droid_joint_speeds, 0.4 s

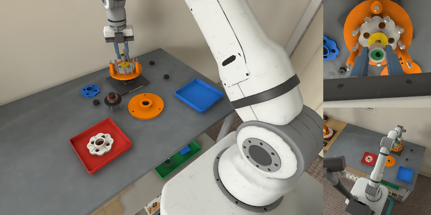R joints 1 45 77 0 58 26, 704 -11 145, 0 0 -100, -46 -89 0, 27. Torso joints 481. Base. Camera 44 282 541, 55 -43 -72, -61 -80 0

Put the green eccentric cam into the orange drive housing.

[0.00, 0.02, 0.01, 0.00, -0.03, -0.02, 0.85, 0.000, 0.000, 0.000, 0.000]
